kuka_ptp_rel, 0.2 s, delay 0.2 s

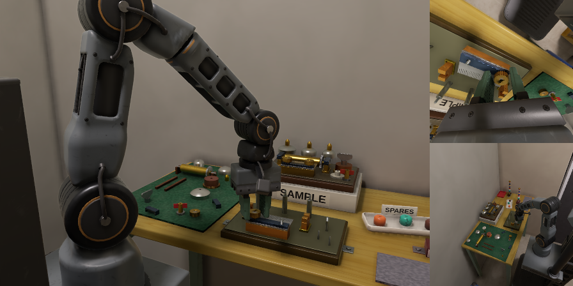R joints 34 3 131 0 46 -74, 328 -179 930, 0 0 -100, -64 77 0, 32. Torso joints 450. Base. Camera -324 -426 1261, 86 45 -25, 46 -89 -1

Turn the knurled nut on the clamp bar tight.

PTP_REL {A1 0.13, A2 0.06, A3 -0.23, A4 0.17, A5 0.35, A6 -22.68}
